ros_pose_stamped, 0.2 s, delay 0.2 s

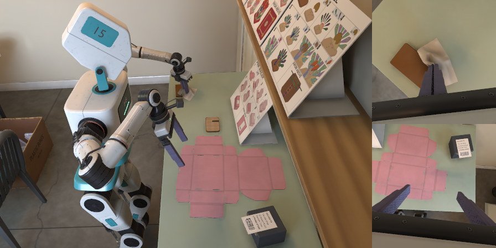R 409 -236 299, 37 0 -93, 0 -100 0, 128. L 349 599 24, 16 22 -96, 82 -57 0, 2. Base. Camera 540 -1167 1171, -9 78 -62, 100 7 -6
right_pose: {position: {x: 0.4092, y: -0.2364, z: 0.2988}, orientation: {x: -0.982, y: 0.002, z: -0.191, w: 0.001}}
right_gripper: {position: 0.1280}
left_pose: {position: {x: 0.3491, y: 0.5993, z: 0.0239}, orientation: {x: -0.879, y: -0.458, z: -0.120, w: 0.061}}
left_gripper: {position: 0.0022}
base: {forward: 0.0000, left: 0.0000, turn_left: 0.000}

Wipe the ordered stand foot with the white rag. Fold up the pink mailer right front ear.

right_pose: {position: {x: 0.4095, y: -0.2358, z: 0.2991}, orientation: {x: -0.982, y: 0.002, z: -0.191, w: 0.000}}
left_pose: {position: {x: 0.3503, y: 0.5826, z: 0.0901}, orientation: {x: -0.880, y: -0.457, z: -0.117, w: 0.058}}
left_gripper: {position: 0.0056}
base: {forward: -0.0001, left: -0.0001, turn_left: 0.000}
